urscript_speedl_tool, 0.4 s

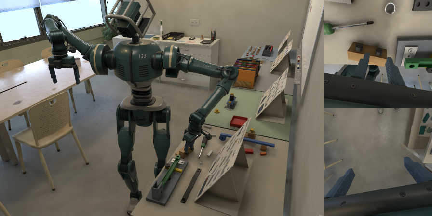R -479 442 1160, 0 100 0, 98 0 -19, 110. L 118 851 1153, -19 97 18, -65 1 -76, 36. Base. Camera 925, -2 46 89, 100 3 0

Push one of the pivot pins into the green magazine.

speedl(in_tool([0.000, 0.000, 0.000, 0.00, 0.00, 0.00]), a=5) # right
rq_move(0) # right
speedl(in_tool([0.001, 0.000, 0.006, 0.01, -0.01, -0.01]), a=5) # left
rq_move(171) # left
set_base([0.000, 0.000, 0.000])
